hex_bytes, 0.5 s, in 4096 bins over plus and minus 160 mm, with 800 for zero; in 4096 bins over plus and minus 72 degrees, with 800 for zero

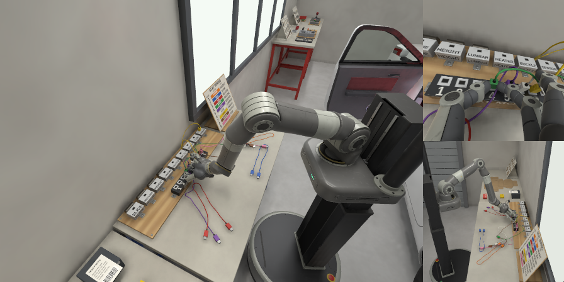R -135 882 777, -68 60 43, 42 -16 89, 10, tips 0 -18 174, 30 95 176, 0 16 177, -30 94 176. Base. Camera 951, 0 65 76, 100 1 0

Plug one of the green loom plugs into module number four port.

86D7FB77E800800800FFF8007D681D8008397F18008368258008387EE800800800
